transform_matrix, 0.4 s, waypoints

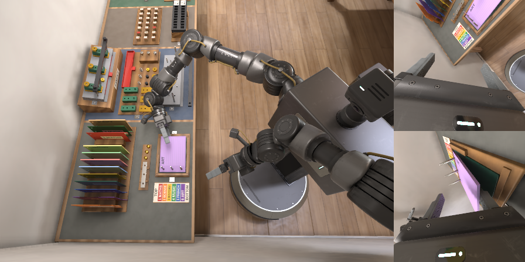R 519 -376 63, 18 93 -32, -19 -29 -94, 75. L 432 -96 285, 59 -19 -78, -79 1 -61, 110. Base. Camera 575 22 1063, -18 -34 -92, -85 53 -3
right matrix: 0.965 -0.186 0.185 0.519 -0.233 -0.286 0.929 -0.376 -0.120 -0.940 -0.319 0.063; gripper: 0.075
left matrix: -0.123 -0.795 0.594 0.432 -0.982 0.011 -0.190 -0.096 0.145 -0.607 -0.782 0.285; gripper: 0.110
base: 0.000 0.000 0.000

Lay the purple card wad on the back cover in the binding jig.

right matrix: 0.966 -0.176 0.188 0.501 -0.234 -0.291 0.928 -0.404 -0.108 -0.940 -0.322 0.065
left matrix: -0.123 -0.795 0.594 0.432 -0.982 0.010 -0.190 -0.096 0.145 -0.607 -0.782 0.285
